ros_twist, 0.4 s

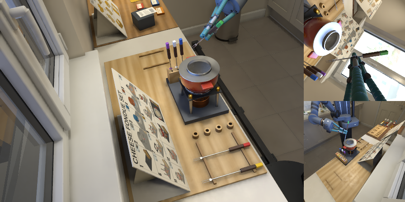R 491 -164 1145, 52 78 -36, -71 62 33, 8. Base. Camera 487 617 1662, 20 -65 -73, -98 -16 -13

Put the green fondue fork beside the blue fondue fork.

twist: {linear: {x: 0.046, y: -0.134, z: -0.047}, angular: {x: 0.46, y: 0.19, z: -0.52}}
gripper: {position: 0.000}
cmd_vel: {linear: {x: 0.000, y: 0.000}, angular: {z: 0.000}}
